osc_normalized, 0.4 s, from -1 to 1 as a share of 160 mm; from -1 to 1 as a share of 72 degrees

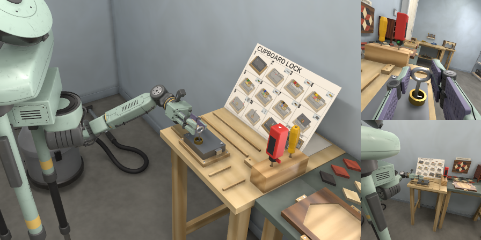R 668 81 106, 46 -89 0, -87 -45 22, 35. Base. Camera 464 -1026 932, 10 81 -58, 99 -12 0

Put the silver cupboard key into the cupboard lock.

[0.000, 0.000, -0.082, 0.000, 0.000, 0.000, 0.61, 0.000, 0.000, 0.000]
